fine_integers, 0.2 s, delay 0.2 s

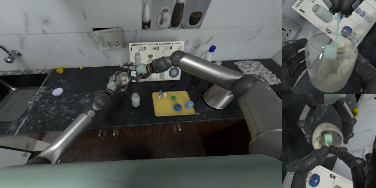R 626 47 193, 27 77 -58, 37 48 80, 0, tips 0 -8 144, 23 87 141, 0 6 146, -23 78 145. L 654 109 138, 90 -40 -17, -39 -57 -72, 77, tips 0 51 145, 23 -44 146, 0 -44 146, -23 -43 146. Base. Head -2 54. Camera 128 -3 676, 59 -2 -81, -4 -100 0
62554,4722,19323,7120,26438,13994,0,0,-773,14362,2303,8740,14110,0,579,14579,-2303,7815,14522,65436,10902,13840,-18134,12913,-18334,7721,0,5081,14471,2303,-4446,14618,0,-4410,14627,-2303,-4349,14634,0,0,0,-395,9380

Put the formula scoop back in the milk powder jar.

63487,6444,17799,5677,27835,11579,0,0,820,13517,2303,8906,14038,0,-1876,13174,-2303,7788,14534,65441,10954,13841,-18152,12909,-18344,6250,0,3084,14325,2303,-3421,14553,0,-3512,14576,-2303,-3348,14563,-2,4,2,-398,9377
